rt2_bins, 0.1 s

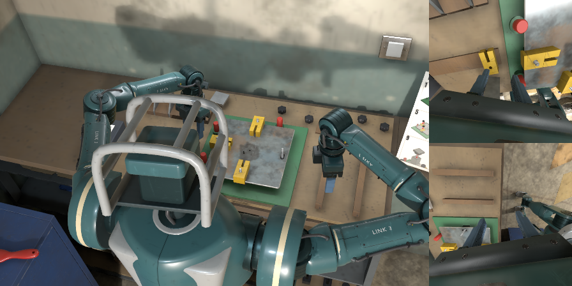R 365 -267 222, 0 0 -100, -97 -25 0, 64. L 533 186 109, -19 2 -98, -40 -91 6, 48. Base. Camera -429 -300 1280, 60 26 -76, 30 -95 -9

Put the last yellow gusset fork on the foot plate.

0 128 128 128 128 128 128 106 127 135 125 133 132 151 144 128 128 128
